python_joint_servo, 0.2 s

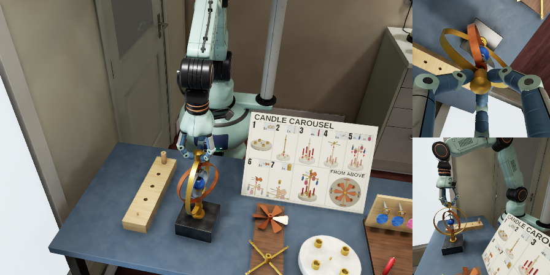R joints -3 19 92 1 65 5, 500 26 1135, -1 1 -100, 100 -5 -1, 22, tips 0 -20 144, 16 9 145, -16 11 144. Torso joints 320. Base. Camera 1247 172 1769, -79 -13 -60, -17 98 1
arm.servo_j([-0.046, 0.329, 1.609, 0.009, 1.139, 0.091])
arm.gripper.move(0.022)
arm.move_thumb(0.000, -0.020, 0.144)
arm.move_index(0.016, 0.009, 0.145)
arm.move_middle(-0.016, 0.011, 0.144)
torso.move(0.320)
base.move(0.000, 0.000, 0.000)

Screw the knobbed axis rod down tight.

arm.servo_j([-0.044, 0.340, 1.613, 0.012, 1.132, 0.483])
arm.gripper.move(0.007)
arm.move_thumb(0.000, -0.005, 0.137)
arm.move_index(-0.006, -0.003, 0.132)
arm.move_middle(0.003, -0.001, 0.133)
